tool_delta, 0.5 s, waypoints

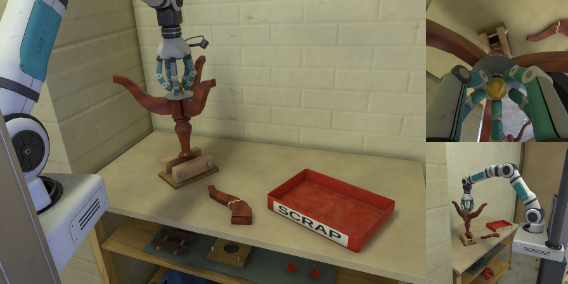R -134 303 1082, 0 100 0, -59 0 -80, 37, tips 0 -26 147, 26 -8 147, 16 22 147, -16 21 146, -25 -8 146. Base. Camera 626, -3 42 90, 100 8 0

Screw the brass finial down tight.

R499499502501500500492t500506500i495501500m497496500r502497500l504501500 B500500500
